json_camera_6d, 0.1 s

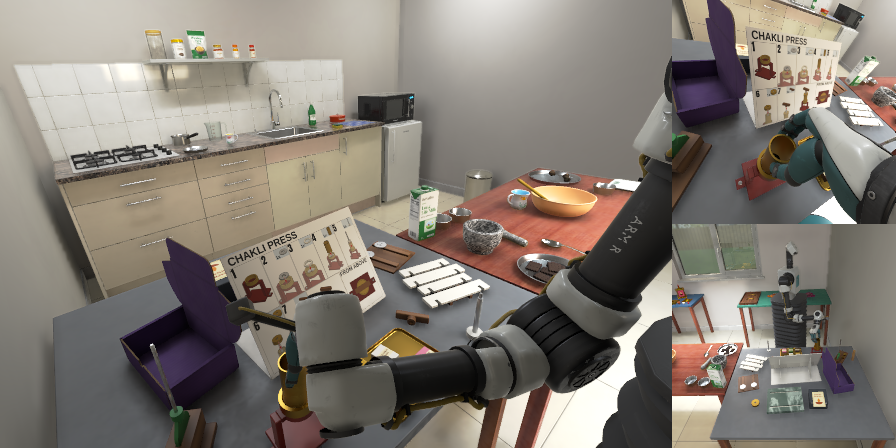R -69 229 532, -28 86 44, 5 -44 90, 38, tips 15 19 124, 24 72 125, 5 72 126, -10 43 56, -22 41 51. Base. Camera 594, -5 -91 -41
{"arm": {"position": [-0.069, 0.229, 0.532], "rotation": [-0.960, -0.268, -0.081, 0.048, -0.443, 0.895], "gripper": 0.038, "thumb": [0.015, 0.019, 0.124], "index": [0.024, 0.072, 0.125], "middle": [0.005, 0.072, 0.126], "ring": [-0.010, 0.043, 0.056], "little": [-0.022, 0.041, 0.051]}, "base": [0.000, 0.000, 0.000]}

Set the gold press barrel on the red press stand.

{"arm": {"position": [-0.070, 0.228, 0.532], "rotation": [-0.948, -0.316, 0.030, 0.176, -0.444, 0.878], "gripper": 0.023, "thumb": [0.017, 0.045, 0.117], "index": [0.022, 0.060, 0.122], "middle": [0.005, 0.061, 0.122], "ring": [-0.011, 0.042, 0.056], "little": [-0.021, 0.041, 0.051]}, "base": [0.000, 0.000, 0.000]}
